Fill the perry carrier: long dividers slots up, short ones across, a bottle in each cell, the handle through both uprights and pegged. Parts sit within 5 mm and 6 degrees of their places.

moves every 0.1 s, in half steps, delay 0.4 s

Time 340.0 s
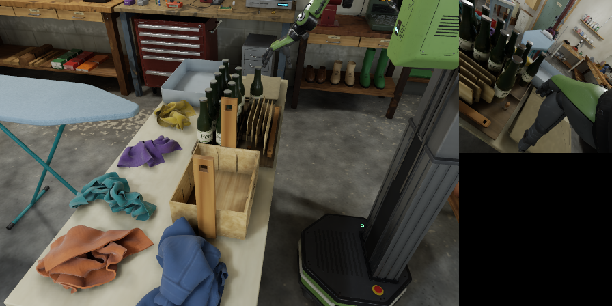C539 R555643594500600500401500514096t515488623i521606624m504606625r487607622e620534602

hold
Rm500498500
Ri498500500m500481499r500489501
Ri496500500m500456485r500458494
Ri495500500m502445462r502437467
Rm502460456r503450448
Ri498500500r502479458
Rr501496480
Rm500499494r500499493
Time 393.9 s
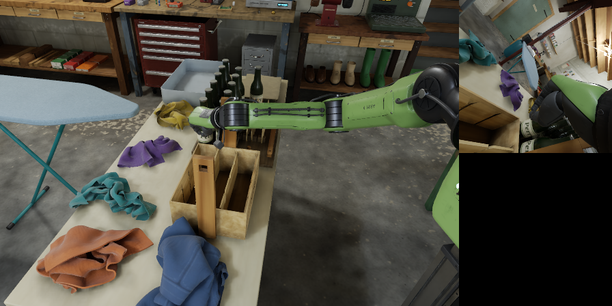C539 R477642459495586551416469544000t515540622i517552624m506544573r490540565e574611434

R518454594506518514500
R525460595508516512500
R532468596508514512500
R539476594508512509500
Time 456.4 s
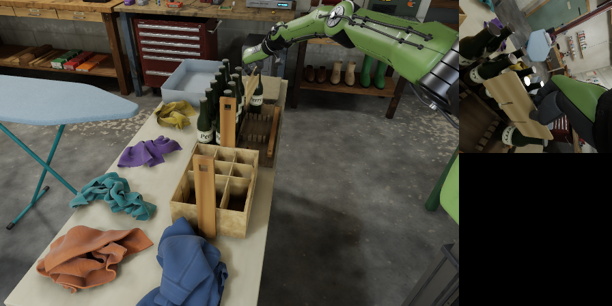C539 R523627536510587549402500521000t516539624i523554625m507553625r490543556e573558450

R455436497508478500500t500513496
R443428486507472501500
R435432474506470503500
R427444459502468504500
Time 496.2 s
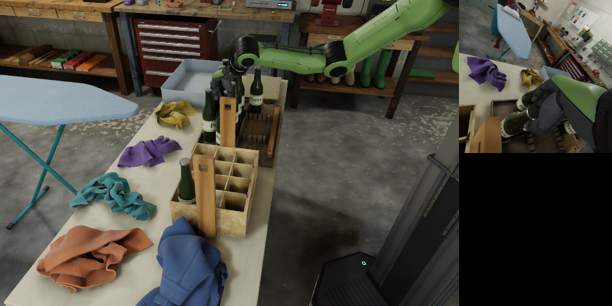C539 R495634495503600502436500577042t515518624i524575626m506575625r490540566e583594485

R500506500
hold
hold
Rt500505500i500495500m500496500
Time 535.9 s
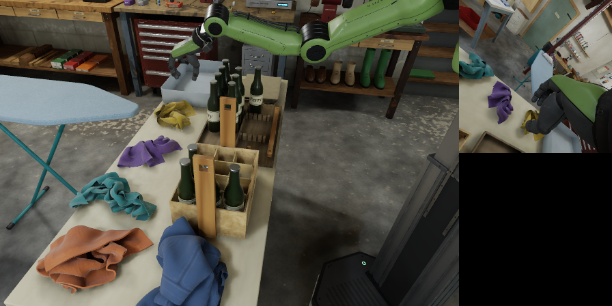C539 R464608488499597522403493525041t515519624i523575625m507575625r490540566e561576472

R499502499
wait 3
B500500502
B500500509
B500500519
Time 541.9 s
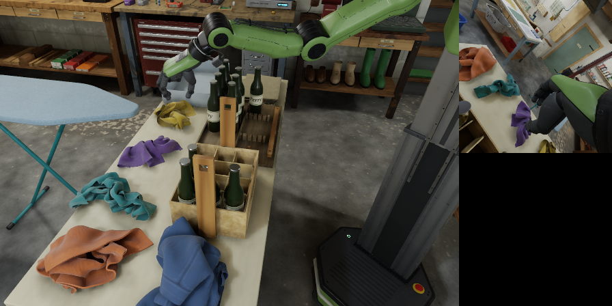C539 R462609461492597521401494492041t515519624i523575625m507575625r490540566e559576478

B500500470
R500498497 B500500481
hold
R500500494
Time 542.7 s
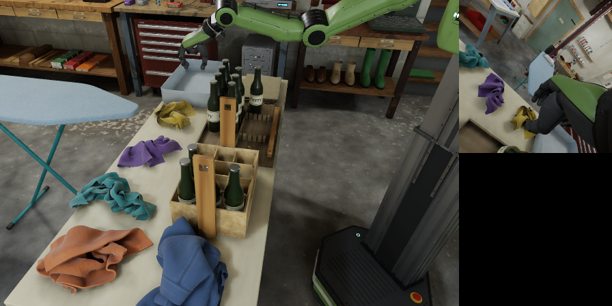C539 R469609510497598522401494515041t515519624i523575625m507575625r490540566e567576504

R506510514499504499500
R514524526500510497500
R524538543501514496500
R529544555500518494500
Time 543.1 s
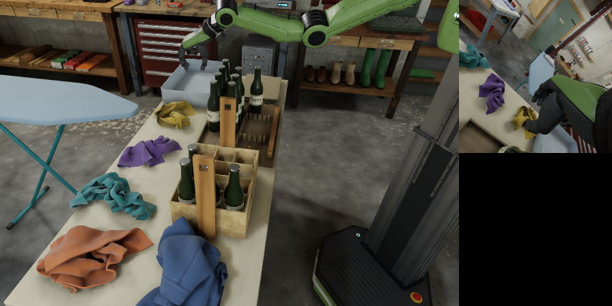C539 R469609509497598522401494515041t515519624i523575625m507575625r490540566e567576503

R535550566500522494500
R539556570501522496500
R539552564501520496500
R534542555501518496500
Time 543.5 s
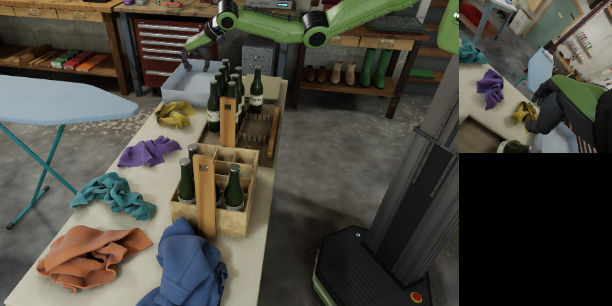C539 R472613514500598522402496521041t515519624i523575625m507575625r490540566e569577506

R526530540501514499500
R520524529501510499500
R512514519501506499500
R508508512
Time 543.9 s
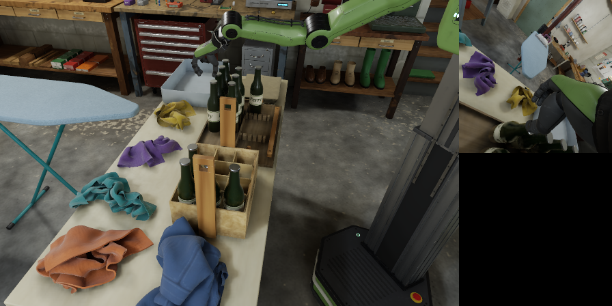C539 R480624528507597522407499536041t515519624i523575625m507575625r490540566e573581513

R504504504500502500500
hold
R500498500
hold
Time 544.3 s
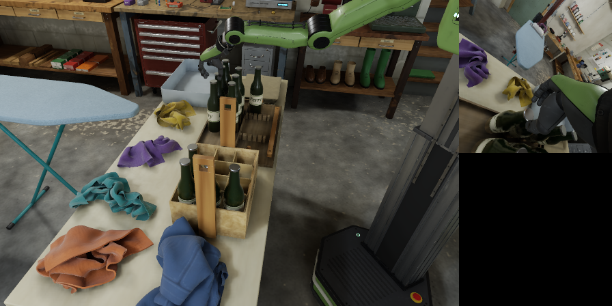C539 R484629535510597522410500543041t515519624i523575625m507575625r490540566e575582516

hold
hold
hold
R501500501
hold
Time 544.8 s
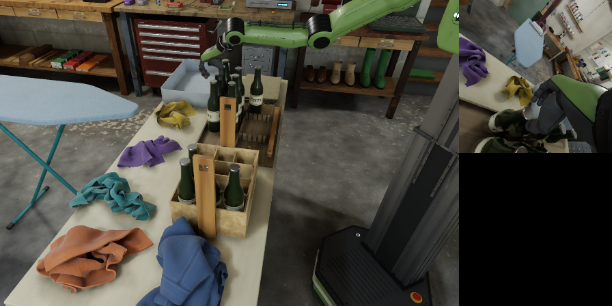C539 R484630536511597522410500544041t515519624i523575625m507575625r490540566e575582516

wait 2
R500510497500498500500
R500522497500496500500
R500534497500494500500
R500540500500492500500
R500538500500494500500
R501530499500494500500
R500520497
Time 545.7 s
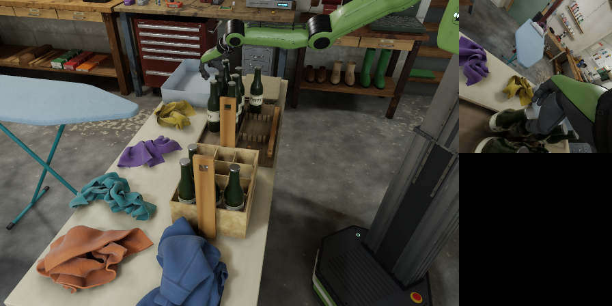C539 R484632536510597522410500543041t515519624i523575625m507575625r490540566e576582516

R501514499
hold
hold
Rt500505500i500497500m500497500
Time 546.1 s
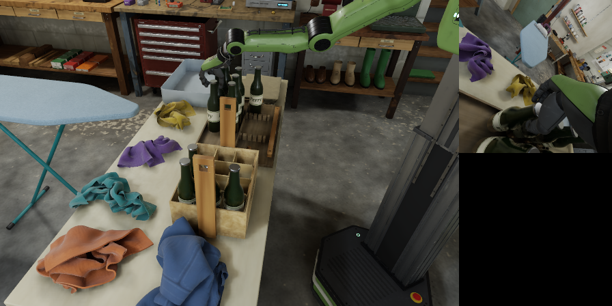C539 R484640536509597522408500538041t515519624i523575625m507575625r490540566e576583515

Ri500496500m500496500
Rt500505500m500496500
Rt500504500i500496500m500496500
Rt500504500i500496500m500496500
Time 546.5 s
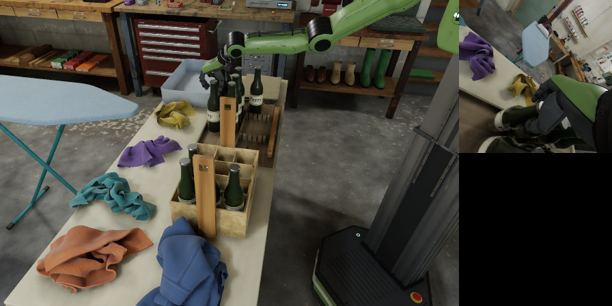C539 R484641535509597522407500538041t515519624i523575625m507575625r490540566e576584514

Rm500496500
Rt500504500i500496500m500496500
Rt500499500m500496500
Ri500496500m500499500
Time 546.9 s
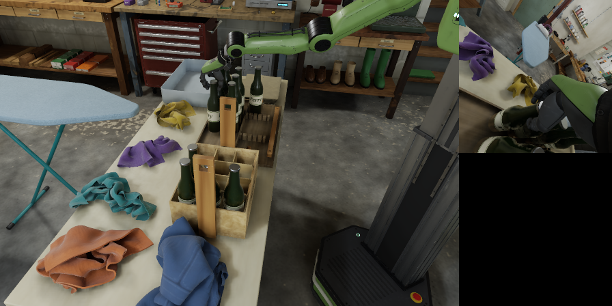C539 R484641535509597522407500538031t515525624i523571625m507570625r490540566e576584514

Rt501511497i500497499m499496498r500500499
Rt502524493i499492498m499492497r500500497
Rt503532488i498488496m499487495
Ri498487496r500500497
Ri498485495m500485494r500500497
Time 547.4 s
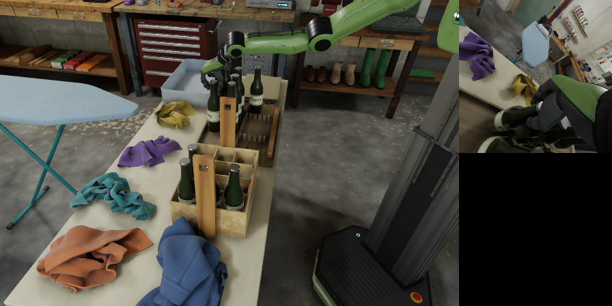C539 R484641535509597522407500538026t515525625i524566625m507566625r490540566e576584514

hold
Rr500500497
Rm499486494
R500498500r500501497
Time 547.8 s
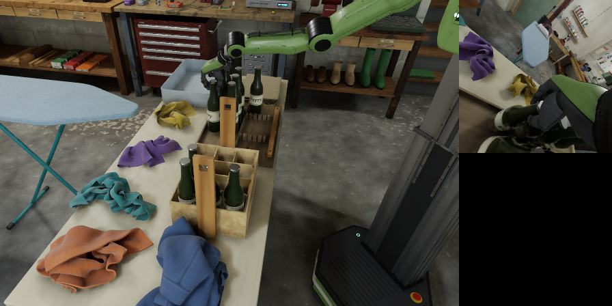C539 R484641535509597522407500538021t515530624i524566625m506565625r490541563e576584514

R499488499
R499476499500502500500
R497460497500504500500r500501499
R497450489
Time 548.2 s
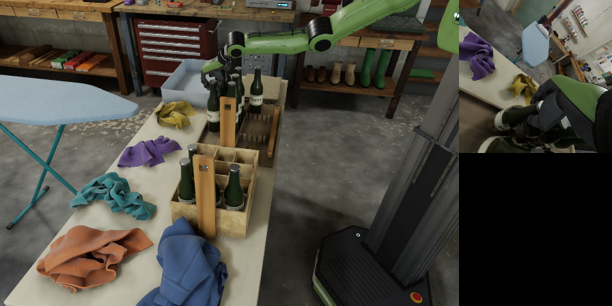C539 R484641535509597522407500538021t515530624i524566625m506565625r490541559e576584514

R494446468500498500500
R491450447499490499500
R487454424499482499500
R485458409499478499500
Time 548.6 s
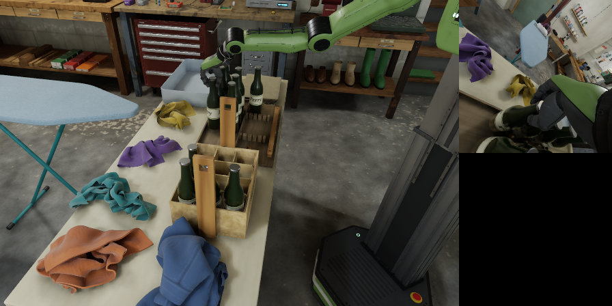C539 R484637535510597522408500540021t515530624i524566625m506565625r490542557e576583515

R486456402499474499500
R486454399499474499500
R490456397497472500500
R491456396499472501500
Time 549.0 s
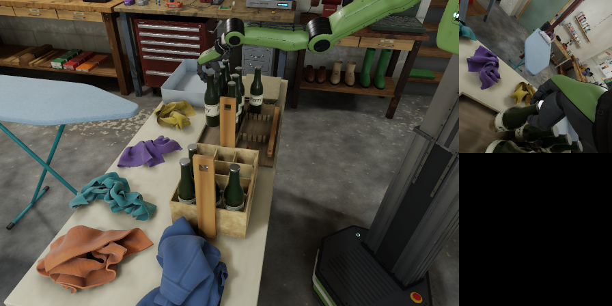C539 R482628523509597523405501532021t515530624i524566625m506565625r490542556e575583512

R497460395499472501500
R498462394499472501500
R503468392497470500500
R507476391499470499500
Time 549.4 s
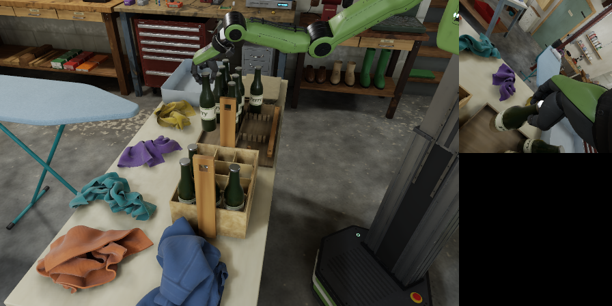C539 R479619503505597523401502512021t515530624i524566625m506565625r490542556e573584504

R512482390499470499500
R515488390499470499500
R520496391498468496500
R525498391500468494500
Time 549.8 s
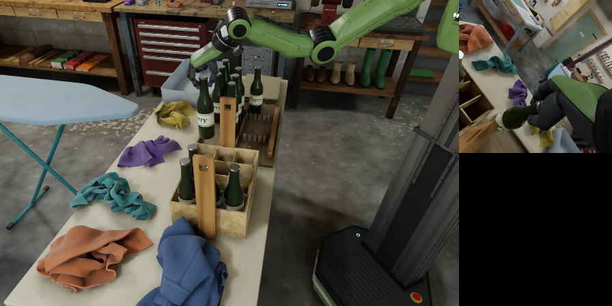C539 R479613481499597522400501491021t515530624i524566625m506565625r490542556e572585494

R528500391500468497500
R528502394500468497500t502528489i498484495r500501499
R526502402500468500500
R521500414500472503500
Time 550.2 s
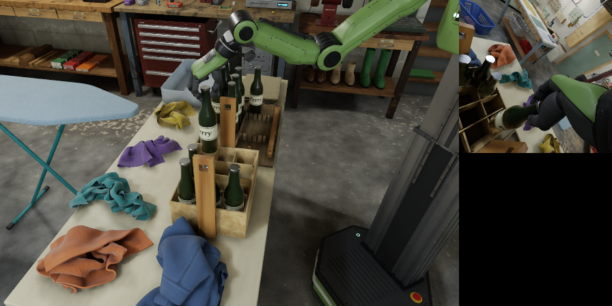C539 R483612458497598521405504469021t515530624i524566625m506565625r490542556e572586482

R516500431500476506500
R511498446500480506500
R508498459500486506500
R505496470499490504500
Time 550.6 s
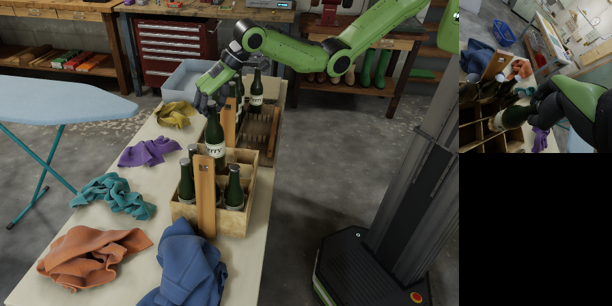C539 R488613438493598521415505448021t515530624i524566625m506565625r490543556e575586470

R503496479499494504500
R504496487500496503500
hold
hold
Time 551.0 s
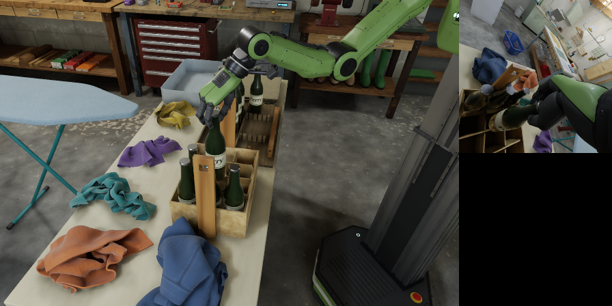C539 R490614427486597519422502437021t515530624i525566625m506565625r490543556e577586464

hold
hold
hold
R503494500
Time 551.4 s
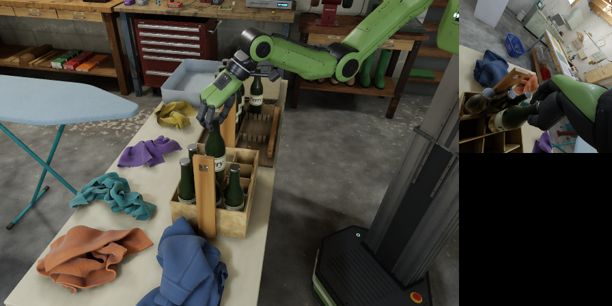C539 R490614425485597519424500435021t515530624i525566625m506565625r490543556e578586463

hold
hold
hold
R501496499
R500496497499500501500
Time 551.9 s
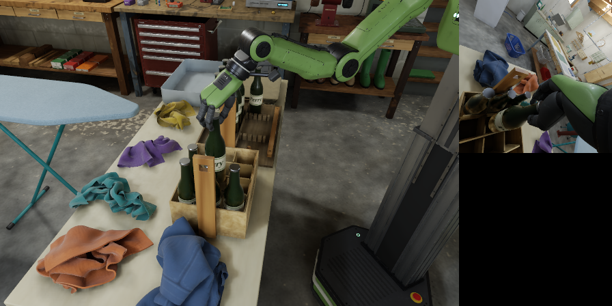C539 R490613425485597519424500435021t515530624i525566625m506565625r490543556e578587463

R500500497
R501504499
R503508500
R503508500
R503512500
R503516500
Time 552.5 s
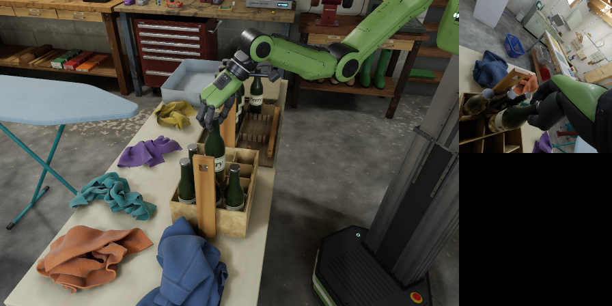C539 R490614425484597518424500435021t515530624i525566625m506565625r490543556e578587462

R503522500
R501528501t502528489i497484494m500486494
R501542501
R501554501
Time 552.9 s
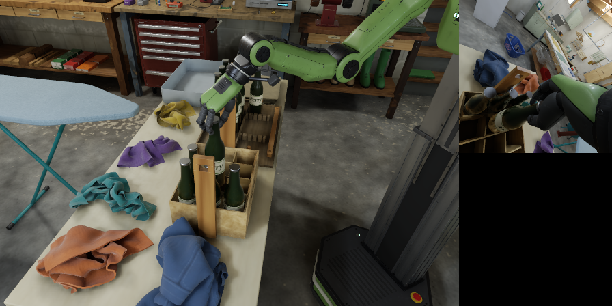C539 R490617425484597518424500435021t515530624i525566625m506565625r490543556e579587463

R503558500
R501556499
R501548499
R503538500
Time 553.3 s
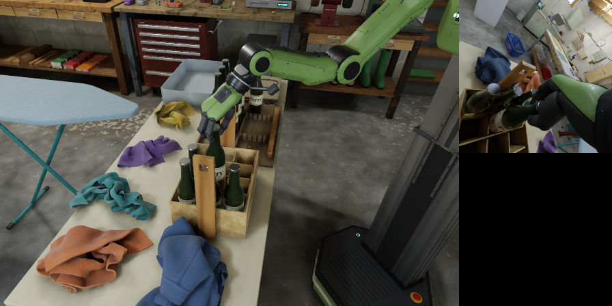C539 R490624425484597518424500435021t515530624i524565625m507565625r490543555e580589463

R503524500
R503516500
R500508500
R500504500
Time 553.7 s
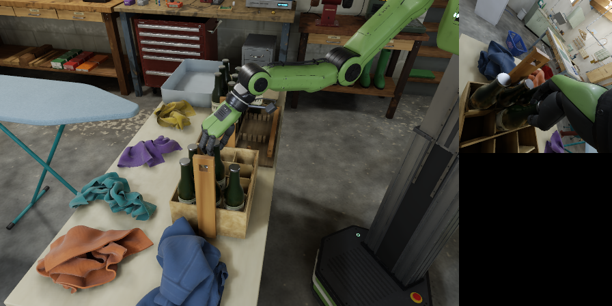C539 R490637425484597518424500435021t515530624i524565625m507565625r490543555e581590464

hold
hold
hold
hold
